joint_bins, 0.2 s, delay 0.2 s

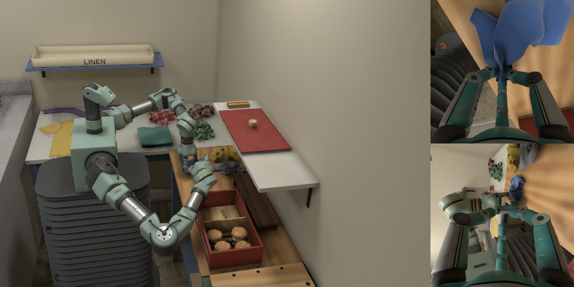R joints 59 55 -49 117 -77 56 -29, 460 -89 174, 14 94 -31, -41 -23 -88, 29, tips 0 -23 147, 20 12 147, -20 11 147. L joints 100 28 -96 115 -116 103 64, 431 90 49, 2 0 -100, 99 17 2, 3, tips 0 9 145, 8 -4 146, -9 -5 146. Torso joints 207. Base. Camera 127 -1621 1156, 22 85 -49, 97 -22 4

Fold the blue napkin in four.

128 128 128 128 128 128 128 54 128 128 128 128 128 128 128 128 128 138 131 130 125 132 134 121 44 128 128 128 128 128 128 128 128 128 128 128 128 128
